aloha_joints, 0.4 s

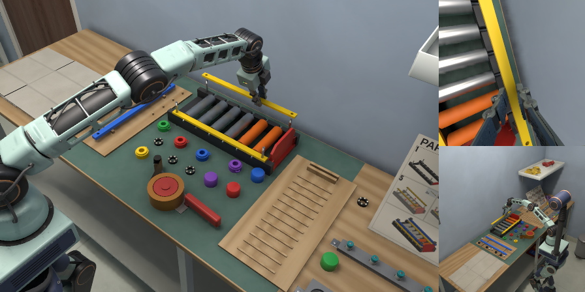R joints 20 66 22 39 -17 54 82, 814 -155 137, 40 0 -92, 92 1 40, 20. Torso joints 371. Base. Camera -100 -663 924, 57 42 -70, 61 -79 2
[0.353, 1.158, 0.386, 0.681, -0.304, 0.935, 1.431, 0.14, 0.371, 0.000, 0.000, 0.000]

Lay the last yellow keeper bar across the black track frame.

[0.353, 1.163, 0.385, 0.685, -0.303, 0.928, 1.430, 0.00, 0.371, 0.000, 0.000, 0.000]
